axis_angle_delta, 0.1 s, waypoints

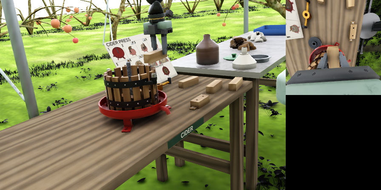R 607 142 238, -1 -1 -100, -100 -8 1, 35. Base. Camera -138 1097 445, 64 -71 -30, -76 -64 -10

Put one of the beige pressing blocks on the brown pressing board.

position: 0.5 5.6 0.1; rotation: 0.65 -0.54 -0.54 0.3; gripper: 2.5
base: 0.0 0.0 0.0
